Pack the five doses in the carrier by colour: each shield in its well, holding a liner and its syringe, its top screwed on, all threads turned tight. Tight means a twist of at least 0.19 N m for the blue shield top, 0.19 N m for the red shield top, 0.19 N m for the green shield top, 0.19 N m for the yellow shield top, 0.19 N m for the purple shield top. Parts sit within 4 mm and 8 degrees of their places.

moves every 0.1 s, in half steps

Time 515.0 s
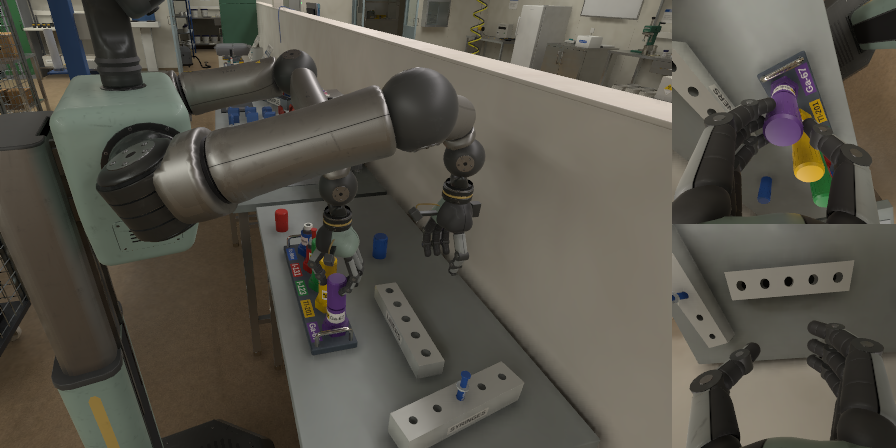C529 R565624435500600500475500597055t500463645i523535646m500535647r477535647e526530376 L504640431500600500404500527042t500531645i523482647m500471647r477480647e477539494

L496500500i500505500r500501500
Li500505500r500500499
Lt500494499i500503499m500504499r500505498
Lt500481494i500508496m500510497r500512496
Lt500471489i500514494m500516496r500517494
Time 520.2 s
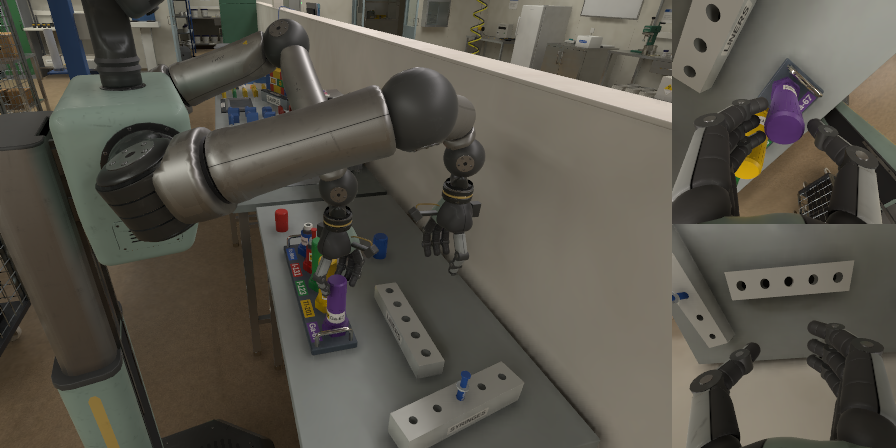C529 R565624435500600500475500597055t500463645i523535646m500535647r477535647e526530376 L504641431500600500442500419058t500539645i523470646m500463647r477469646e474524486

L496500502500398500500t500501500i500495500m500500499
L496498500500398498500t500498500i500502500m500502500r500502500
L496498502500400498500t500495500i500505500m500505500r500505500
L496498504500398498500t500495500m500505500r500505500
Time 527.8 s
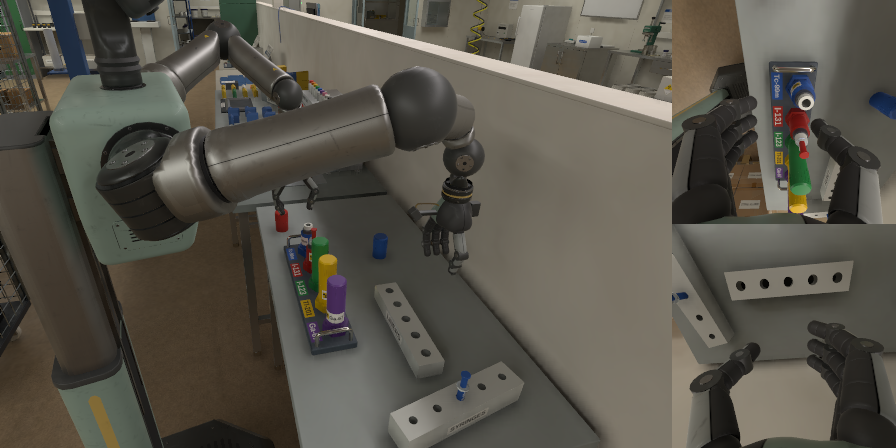C529 R565624435500600500475500597055t500463645i523535646m500535647r477535647e526530375 L473634514500600497597501525063t500541645i523461647m500460647r477461647e419530557

L458508600500426502500e418522527
L460508600500424502500
L458508600500424504500
L460510596500428504500
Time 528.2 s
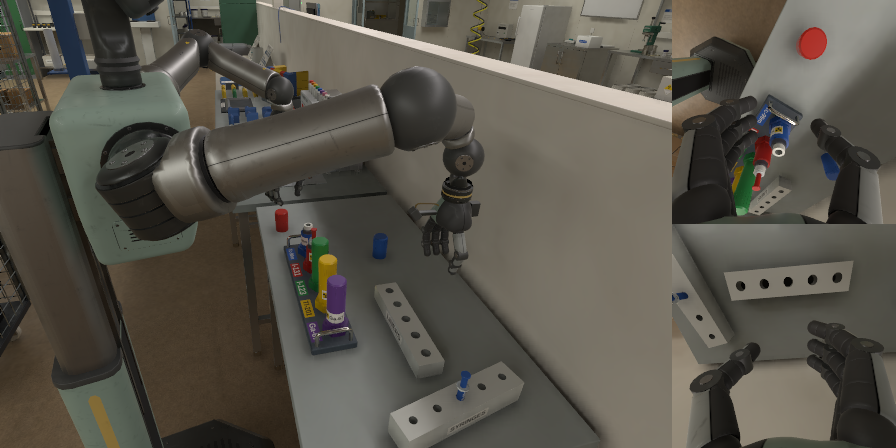C529 R565624435500600500475500597055t500463645i523535646m500535647r477535647e526530376 L464636537499600497568503573063t500541645i523461647m500460647r477461647e400536563

L465520585500434502500
L470532573502444502500
L476544554502460502500
L485554535502474502500e495536506
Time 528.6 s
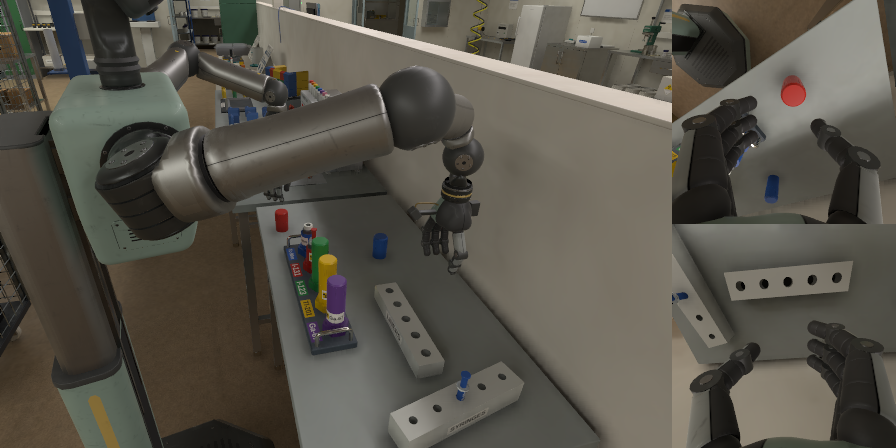C529 R565624436500600500475500597055t500463645i523535646m500535647r477535647e526530376 L458643553499600496532504595063t500541645i523461647m500460647r477461647e390543564

L491554517502484500500e506538503
L497548506e508530503
L500530500500498500500e508520503
L500512498e510514501
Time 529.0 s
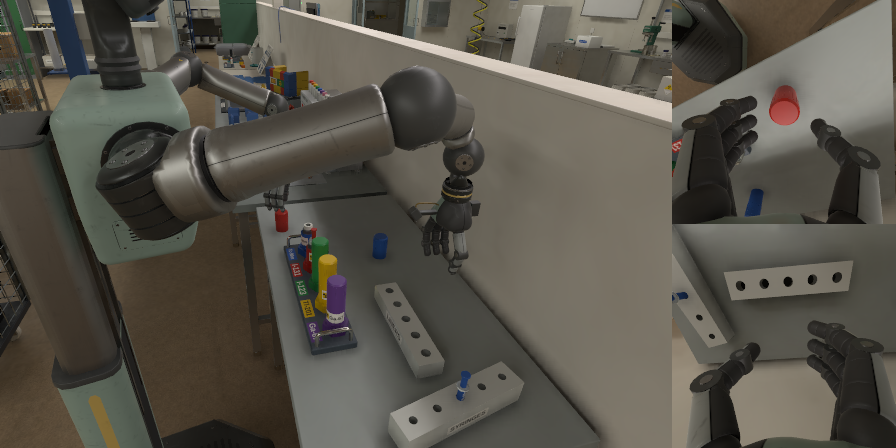C529 R565624436500600500475500597055t500463645i523535646m500535647r477535647e526530376 L457654556499600496525504597063t500541645i523461647m500460647r477461647e391550565

L498502496
L498498496
hold
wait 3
L500498496
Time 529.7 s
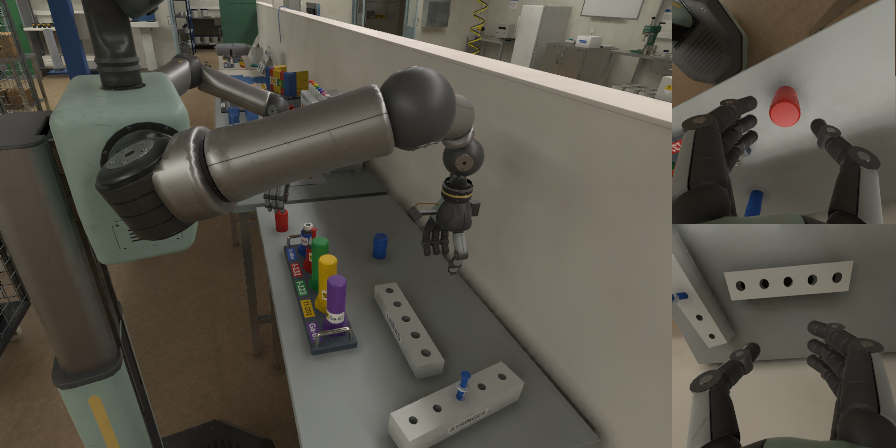C529 R565624436500600500475500597055t500463645i523535646m500535647r477535647e526530376 L457654556499600496525504597063t500541645i523461647m500460647r477461647e391551565

L501498494
hold
hold
hold
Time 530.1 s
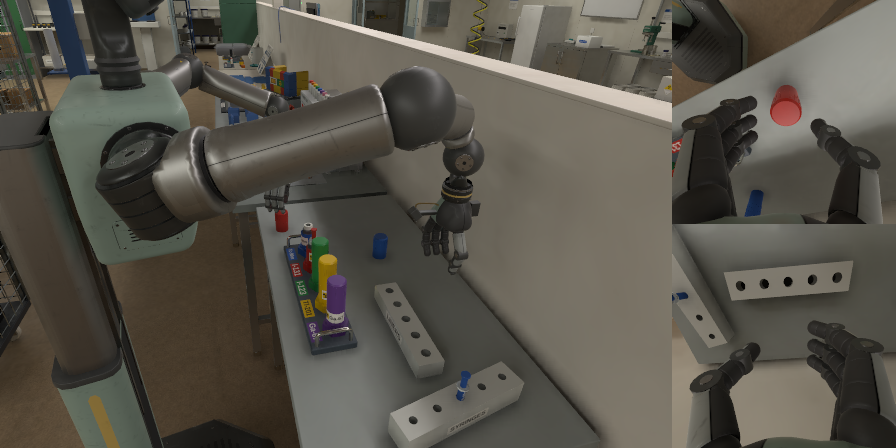C529 R565624436500600500475500597055t500463645i523535646m500535647r477535647e526530376 L457654556499600496525504597063t500541645i523461647m500460647r477461647e391551565

L498510498t500497500i500503500m500503500r500503500
L500524498t500496500i500502500m500502500r500502500
L500534500502500500500t500486498i500507499m500507499r500507499
Re501502506 L500536500t500498500i500502500m500502500r500502500e512522501
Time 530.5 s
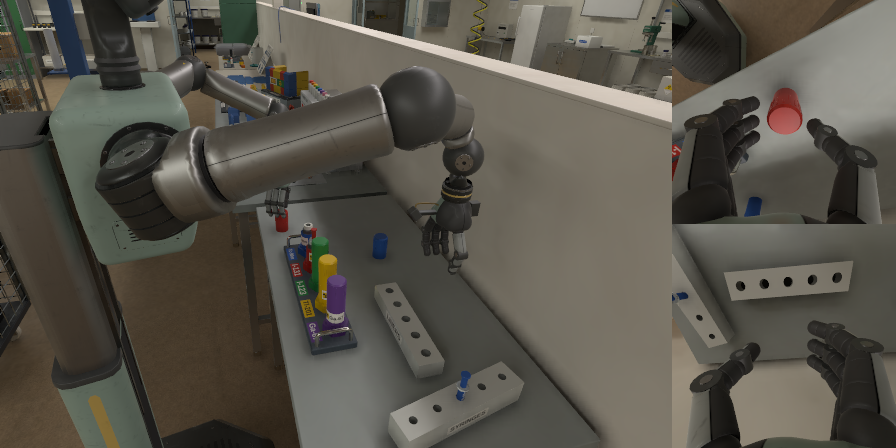C529 R565624436500600500475500597055t500463645i523535646m500535647r477535647e526530376 L457659556499600497525504597055t500536645i523464647m500463647r477464646e393553565

L500526498t500498500i500503500m500504500r500504500
L498514496t500490498i500506499m500506499r500506499
Lt500500501i500501500m500501500r500501500
L498498498i500500501m500501500r500500501
Lt500504501i500499501m500499501r500499501
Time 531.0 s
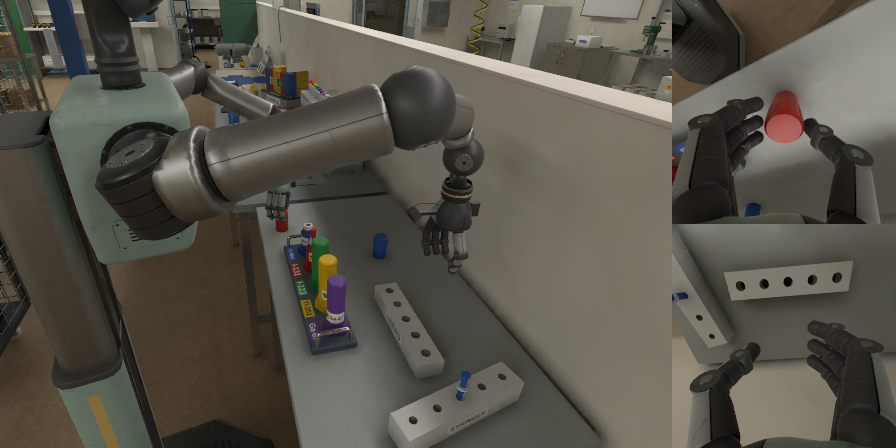C529 R565624436500600500475500597055t500463645i523535646m500535647r477535647e526530376 L457663556499600497525503597047t500533645i523467647m500468646r477467647e393555565

hold
Lt500498500i500502500m500501500r500502500
Lt500495500i500505500m500505500r500505500
L498498500i500506500m500505500r500505500
Lt500494500i500506500m500505500r500505500
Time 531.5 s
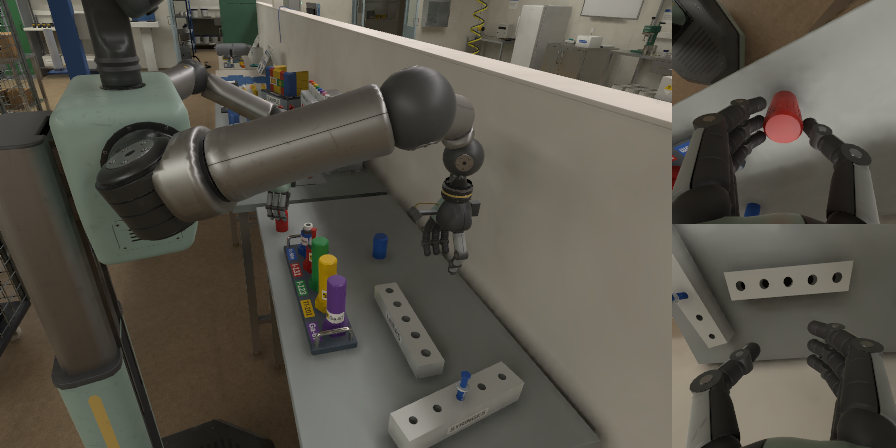C529 R565624436500600500475500597055t500463645i523535646m500535647r477535647e526530376 L457663556499600497525503597042t500530645i523472647m500471647r477472647e393555565

Lt500494500i500506500m500501500r500505500
Lt500497500i500506500r500505500
Lt500500499i500506500r500505500
Li500506500r500505500
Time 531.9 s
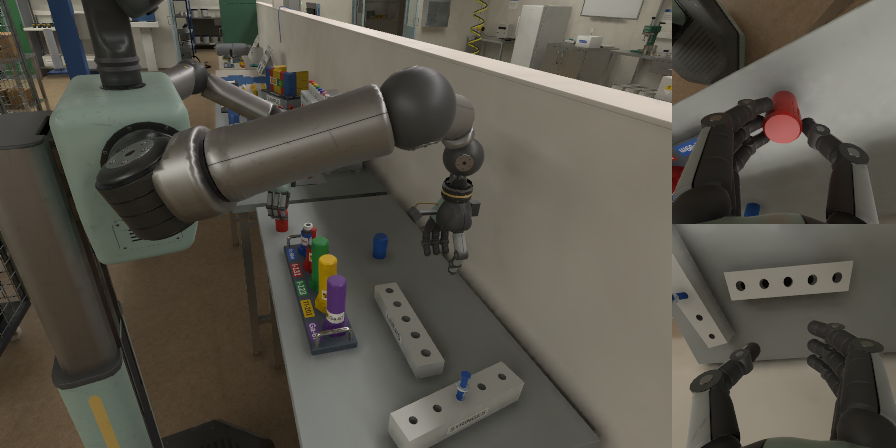C529 R565624436500600500475500597055t500463645i523535646m500535647r477535647e526530376 L457663556499600497525503597041t500528645i523479647m500470647r477478647e393555565

Li500506500r500505500
Li500506500r500505500
Li500501500r500505500
Li500500499r500506500
Lt500500501r500506499
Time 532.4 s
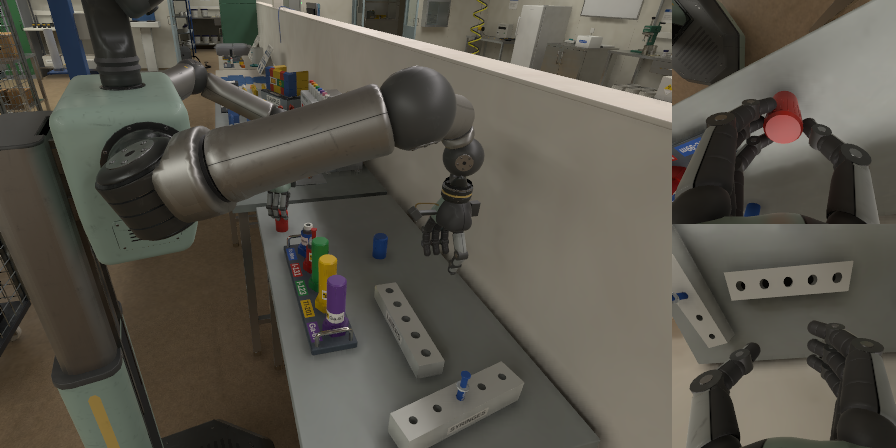C529 R565624436500600500475500597055t500463645i523535646m500535647r477535647e526530376 L457663556499600497525503597041t500529645i523482647m500471647r477483647e393555565

Lr500507499
Lr500507499
hold
Lt500499499r500507499
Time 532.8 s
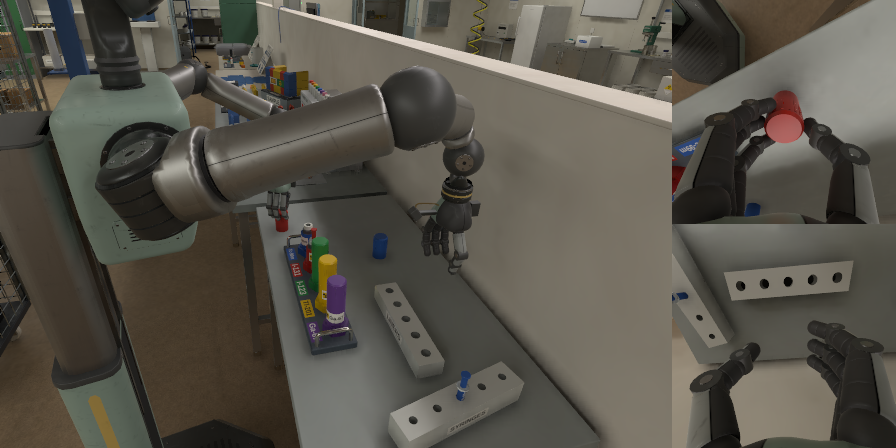C529 R565624435500600500475500597055t500463645i523535646m500535647r477535647e526530376 L457663556499600497525503597042t500530646i523482647m500471647r477486648e393555565

Lr500507499
Lr500507499
Lr500508499
Lt500493498i500503499m500503499r500505497
